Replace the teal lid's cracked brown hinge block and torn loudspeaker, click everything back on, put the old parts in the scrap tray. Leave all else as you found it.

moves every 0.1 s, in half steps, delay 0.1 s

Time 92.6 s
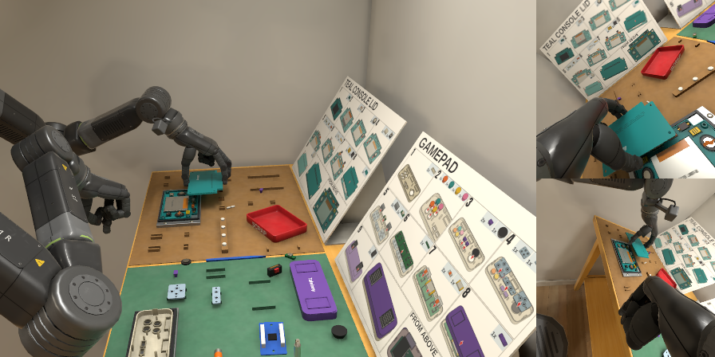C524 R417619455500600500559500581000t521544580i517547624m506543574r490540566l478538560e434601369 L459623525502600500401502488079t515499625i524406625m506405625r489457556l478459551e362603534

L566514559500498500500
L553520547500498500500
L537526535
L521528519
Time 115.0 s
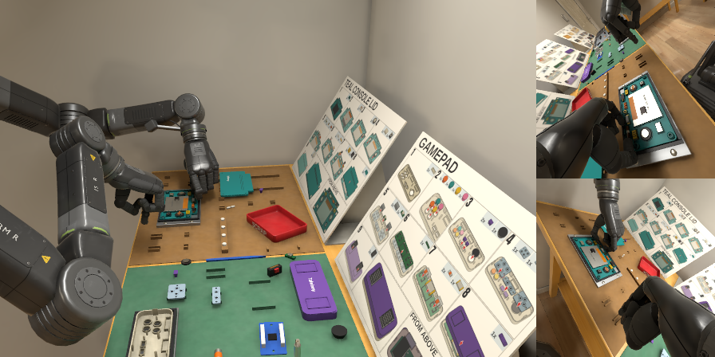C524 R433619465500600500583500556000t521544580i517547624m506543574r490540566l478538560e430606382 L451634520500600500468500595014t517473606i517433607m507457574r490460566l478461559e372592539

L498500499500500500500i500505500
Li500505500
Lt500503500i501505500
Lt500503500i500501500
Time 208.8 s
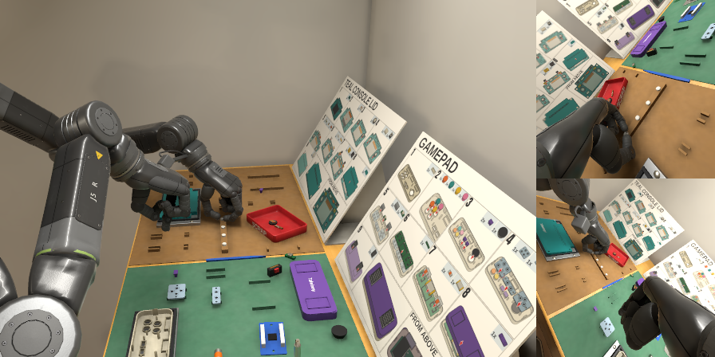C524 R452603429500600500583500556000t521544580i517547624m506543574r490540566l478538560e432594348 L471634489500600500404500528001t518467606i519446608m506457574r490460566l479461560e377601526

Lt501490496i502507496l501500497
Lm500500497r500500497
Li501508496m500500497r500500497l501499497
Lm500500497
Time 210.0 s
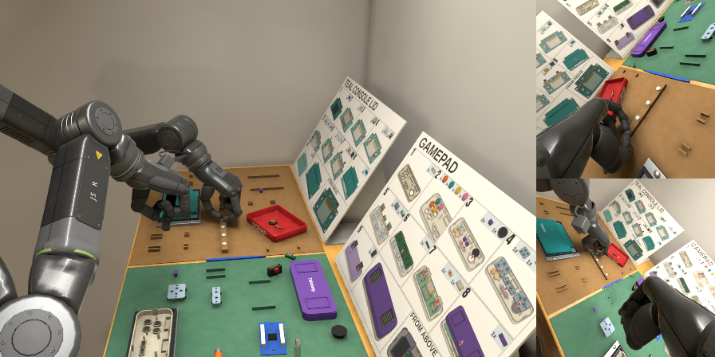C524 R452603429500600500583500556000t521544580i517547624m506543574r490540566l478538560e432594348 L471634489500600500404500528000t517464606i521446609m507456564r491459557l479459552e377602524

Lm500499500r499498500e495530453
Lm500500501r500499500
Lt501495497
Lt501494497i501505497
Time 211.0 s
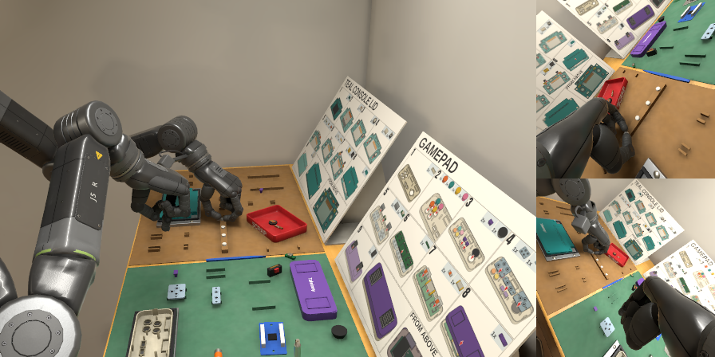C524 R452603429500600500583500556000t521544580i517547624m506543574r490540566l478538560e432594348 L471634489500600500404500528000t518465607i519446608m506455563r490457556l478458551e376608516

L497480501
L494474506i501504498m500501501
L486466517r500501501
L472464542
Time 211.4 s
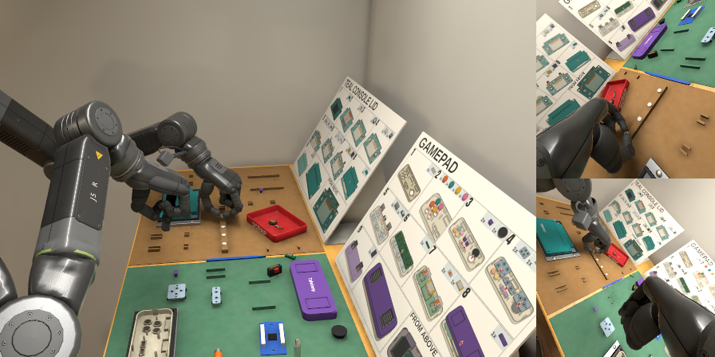C524 R452603429500600500583500556000t521544580i517547624m506543574r490540566l478538560e432594348 L471631489500600500404500528000t518465607i519446608m506455563r490457556l478458551e377607516

L455470571
L440480592
L434488602
L434494602t500495497i500505498
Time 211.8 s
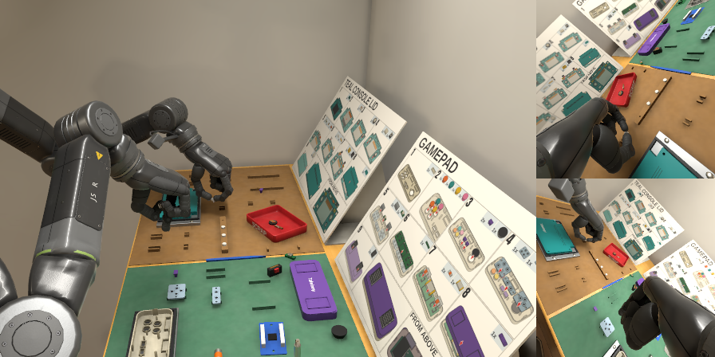C524 R452603429500600500583500556000t521544580i517547624m506543574r490540566l478538560e432594348 L463626501500600500404500527000t518465607i519446608m506456564r490458557l478458551e371606525

L438498596m500499499r500499499
L444504583
L454508568500500500500i501505497
L468512548
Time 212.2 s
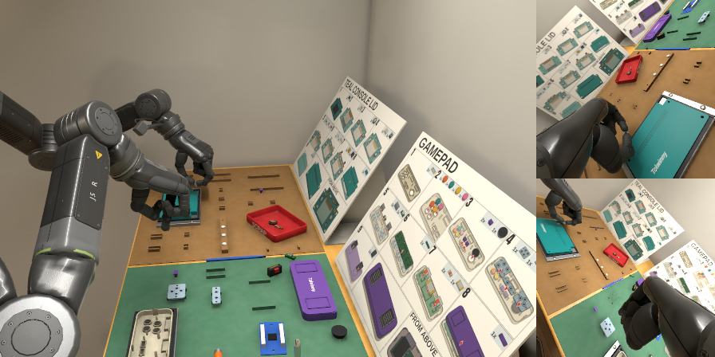C524 R452603430500600500583500556000t521544580i517547624m506543574r490540566l478538560e432594348 L451625520500600500404500527000t518465607i519446609m506455563r490457556l478458551e357605535

L481514528
L492514512
hold
hold
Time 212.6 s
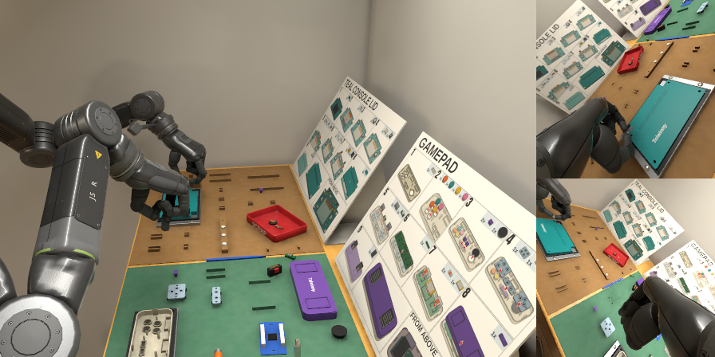C524 R452603430500600500583500556000t521544580i517547624m506543574r490540566l478538560e432594348 L447628527500600500404500527000t518465607i519446609m506455563r490457556l478458551e351604538

hold
hold
L498498499
hold
L499498497
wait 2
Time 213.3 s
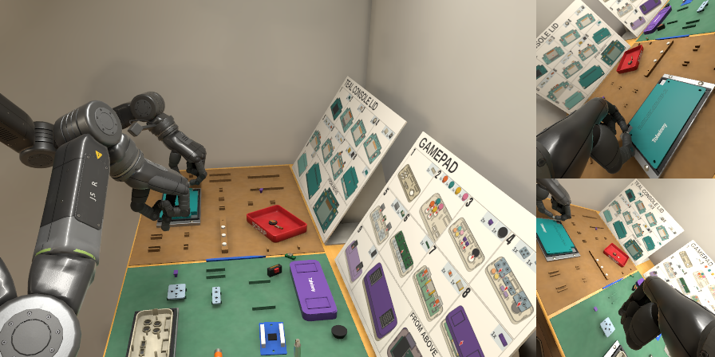C524 R452603430500600500583500556000t521544580i517547624m506543574r490540566l478538560e432594348 L447628526500600500404500527000t518465607i519446609m506455563r490457556l478458551e351604538

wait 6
L498504499
L497508498e497508491
L497512498
L498512499
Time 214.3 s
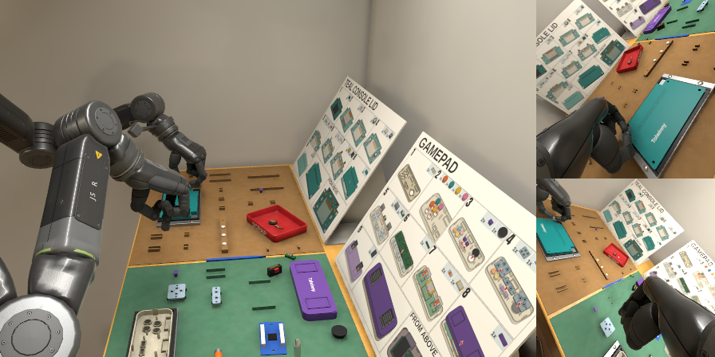C524 R452603430500600500583500556000t521544580i517547624m506543574r490540566l478538560e432594348 L447629526500600500404500527000t518465607i519446609m506455563r490457556l478458551e351605537

hold
L498502499
hold
hold
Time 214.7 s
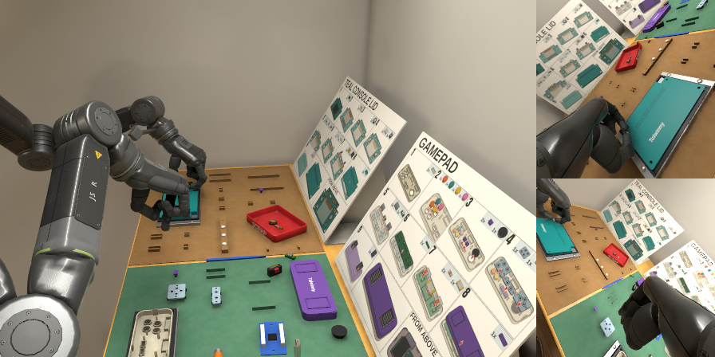C524 R452603429500600500583500556000t521544580i517547624m506543574r490540566l478538560e432594348 L447631526500600500404500527000t518465607i519446608m506455563r490457556l478458551e350606536

hold
L498502499t500496498i501504497
Lt500499499i500501499
Lt500501500i500499500
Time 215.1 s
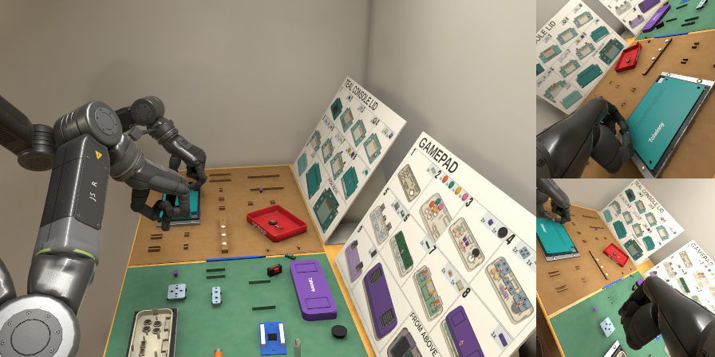C524 R452603429500600500583500556000t521544580i517547624m506543574r490540566l478538560e432594348 L447631526500600500404500527000t518465607i519446608m506455563r490457556l478458551e350606536

Lt500502500i500499500
Lt500503500i500498500
Lt500503500i499497500
Li499494500m500501503r500501502l500501502
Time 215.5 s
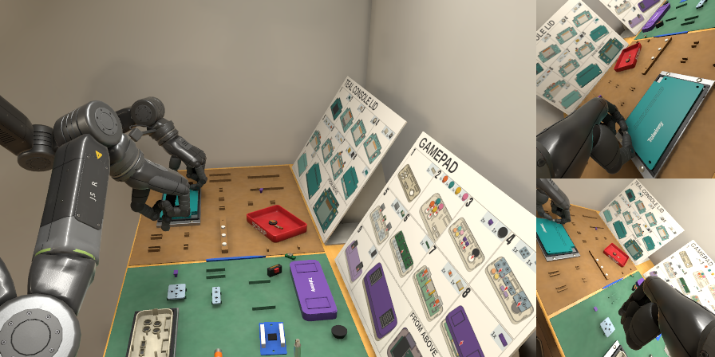C524 R452603429500600500583500556000t521544580i517547624m506543574r490540566l478538560e432594348 L447632526500600500404500527002t518467606i519445608m506455563r490457556l478458551e350606536

Lt500500501m500502507r500502504
Lt500498500i500497500m500502507r500502507l501502505
Lm500501507l500501504
Lm500500505l500500503
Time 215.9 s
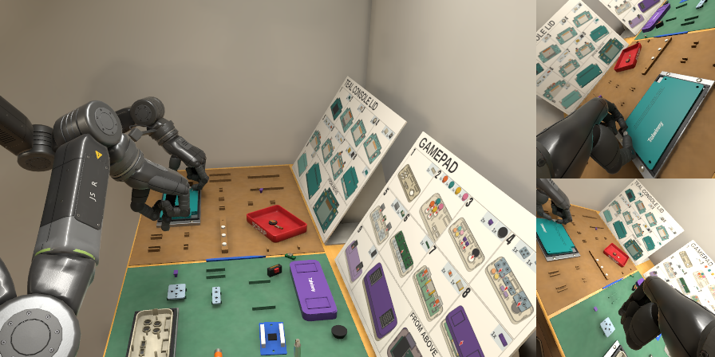C524 R452603429500600500583500556000t521544580i517547624m506543574r490540566l478538560e432594348 L447631526500600500404500527005t518468607i518439608m506457569r490459560l478459554e350606536

Lm500500502r500500502l500500502
Lm500499502r500500502
Ll500500502
L500496500l500500501
L500492500m500500501r500501501
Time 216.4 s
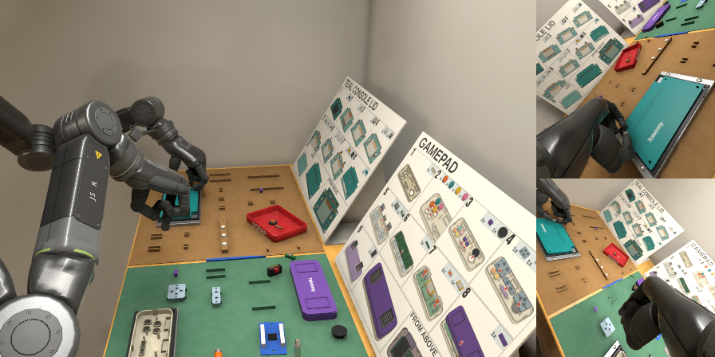C524 R452603429500600500583500556000t521544580i517547624m506543574r490540566l478538560e432594348 L447631526500600500404500527004t518466606i518439608m506457573r490459565l478460558e350606536

L499490502l501501501
L499492504
hold
L501498503
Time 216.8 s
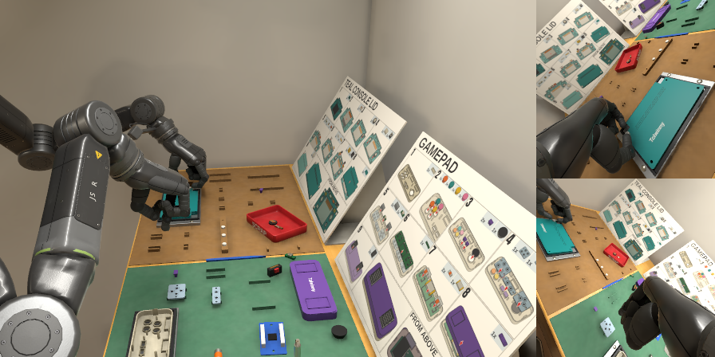C524 R452603429500600500583500556000t521544580i517547624m506543574r490540566l478538560e432594348 L447630526500600500404500527004t518466606i518439608m506456574r490460566l479461559e351605536

hold
Lt499496500i500505500
hold
Lt500496500i501506500
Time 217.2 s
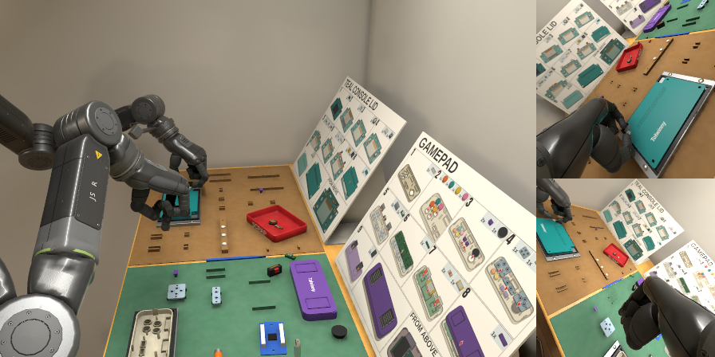C524 R452603430500600500583500556000t521544580i517547624m506543574r490540566l478538560e432594348 L447630527500600500404500527003t518466606i518440608m506456574r490460566l479461559e351605536

Li501506499
Li501506499
Lt500499500
Lt500497500i500502500
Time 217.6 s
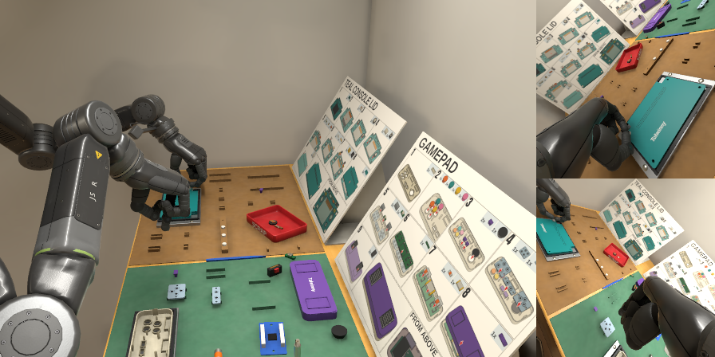C524 R452603429500600500583500556000t521544580i517547624m506543574r490540566l478538560e432594348 L447630527500600500404500527000t518462606i519448608m506456574r490460566l479461559e351605536

Lt500496500
L498502499t500496500
L498508499t500499499i500503499m500500499
L498512499t501498498i501504498m500500497r500500498l500500498
L498516499t501496497i501506497r500500497
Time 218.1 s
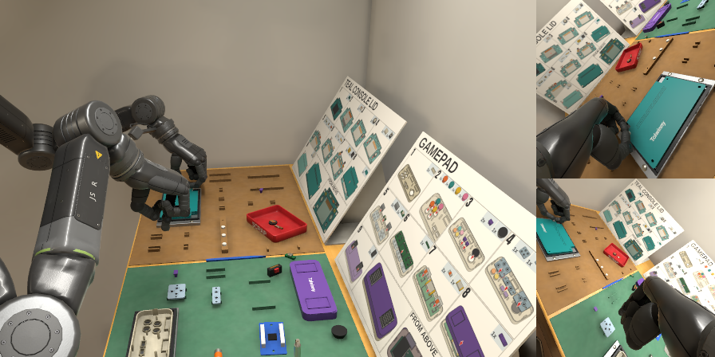C524 R452603429500600500583500556000t521544580i517547624m506543574r490540566l478538560e432594348 L447631527500600500404500527000t517460607i519448608m506456574r490460566l479461559e350605536

L498518499t502490494i502510494m500500497l500500497
L498520499t502485491i503514491m500500497r500500497
L497520501499500502500m500500497r500500497l501499498
Lm500500497l501499498
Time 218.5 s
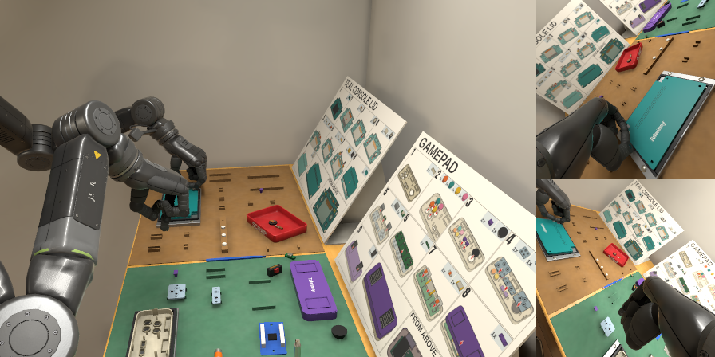C524 R452603429500600500583500556000t521544580i517547624m506543574r490540566l478538560e432594348 L447631527501600500404501527000t517460605i520450606m507456570r490460563l479461556e350606536

L497514501m500500497r500500497l501499498
L497504501m500500497l500500498
L497494501m500500497r500500497l500500498
L497486501m500500497l500500498
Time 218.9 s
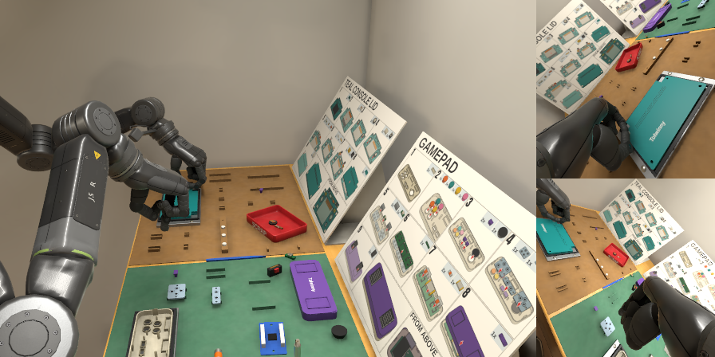C524 R452603429500600500583500556000t521544580i517547624m506543574r490540566l478538560e432594347 L447632527501600500404501527000t517460605i519450607m507456567r491460560l479460554e350606536

L498482499r499499498
L498486499t503485491m500499498l500499499
Ll500499499
Lr500499499
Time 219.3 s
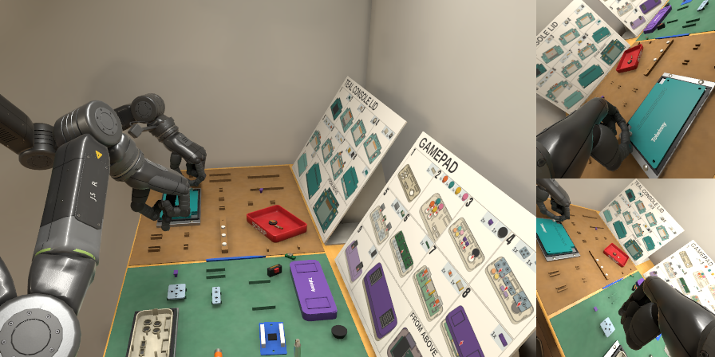C524 R452603430500600500583500556000t521544580i517547624m506543574r490540566l478538560e432594348 L447629527500600500404500527000t517460606i519450607m507456564r490460557l479459552e351605537

Lt503484490r500498499l500499499
L501496498t503485491r500499499
L506490487t502490494i502507494m500500502r500500502l500500501
L513482473t501501498i500495498m500500504r500501503l501501503
L526480447t500510500i498487500m500502508r500501508l501503506
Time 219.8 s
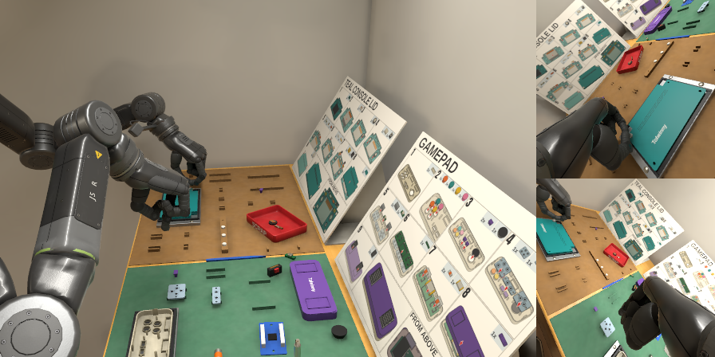C524 R452603430500600500583500556000t521544580i517547624m506543574r490540566l478538560e432594348 L448628525500600500404500527000t517460606i519450607m507455564r490459557l478458552e351605537

L537480426t500512501i498486501m499501509l501502507
L548484407t500509502r500500504l500501505
L555488397r500500502
L555494393m500500502r500500502l500500501
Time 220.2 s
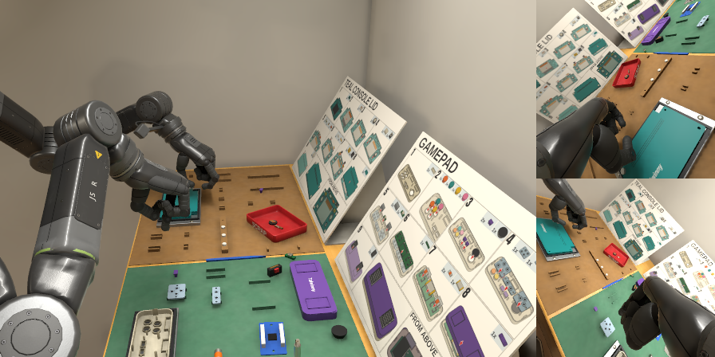C524 R452603429500600500583500556000t521544580i517547624m506543574r490540566l478538560e432594348 L455625511500600500404500527009t517470606i518436608m506457573r490459564l479461559e360606532

L555498393
L552500400
L547504409
L540508423e544494460
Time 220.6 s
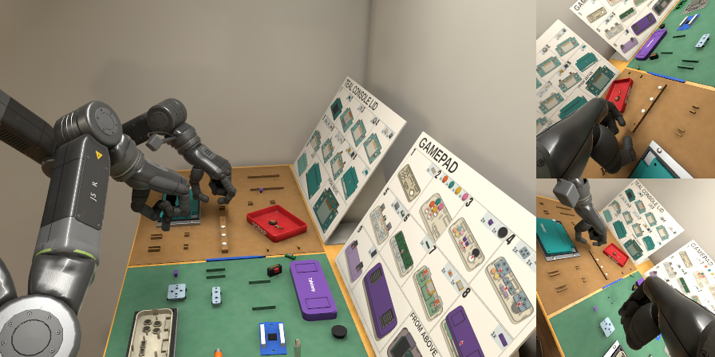C524 R452603429500600500583500556000t521544580i517547624m506543574r490540566l478538560e432594348 L466625491500600500404500527009t518470607i517435608m506457574r490459566l479461559e374607521

L530510441e532488481
L516514465e518488498
L506514484e506492506
L499510497
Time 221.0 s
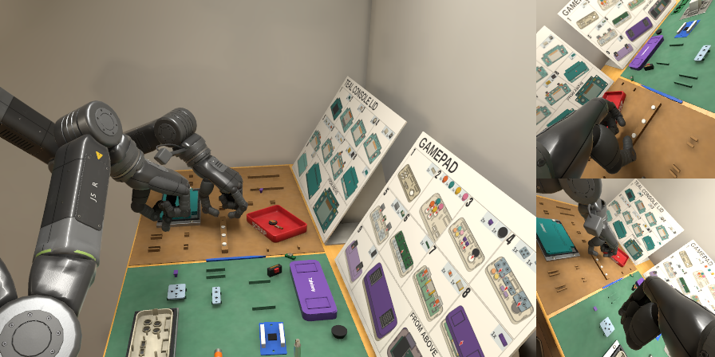C524 R452603429500600500583500556000t521544580i517547624m506543574r490540566l478538560e432594348 L472627480500600500404500527009t518470607i517435608m506457574r490459566l479461559e381605515

L499502502t500499499
hold
Lt500499500
hold
hold
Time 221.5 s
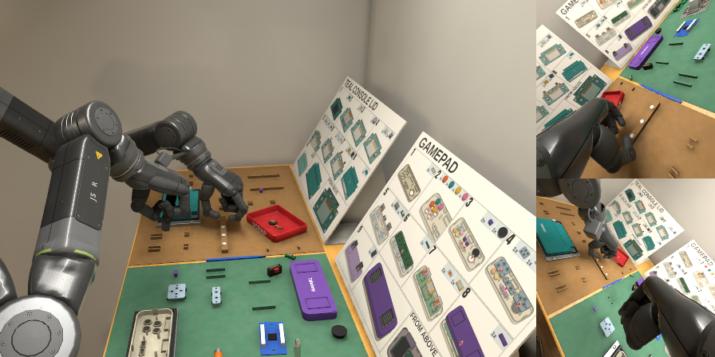C524 R452603429500600500583500556000t521544580i517547624m506543574r490540566l478538560e432594348 L472629480500600500404500527008t518469607i517435608m506457574r490459566l479461559e381604516

hold
hold
L496498502
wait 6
L500508500
L498516499
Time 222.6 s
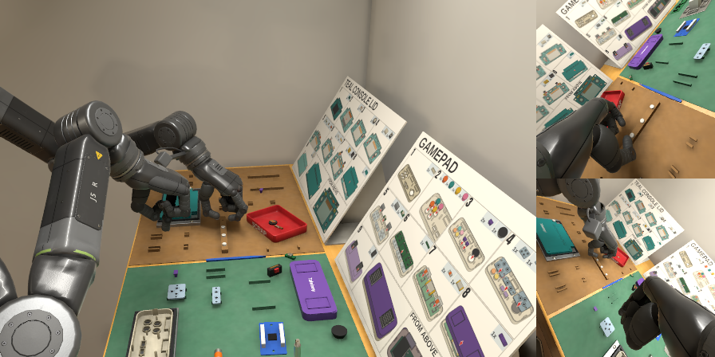C524 R452603429500600500583500556000t521544580i517547624m506543574r490540566l478538560e432594348 L472629480500600500404500527008t518469607i517435608m506457574r490459566l479461559e380604516

L498522499
L498516499
L498512499
L497508501
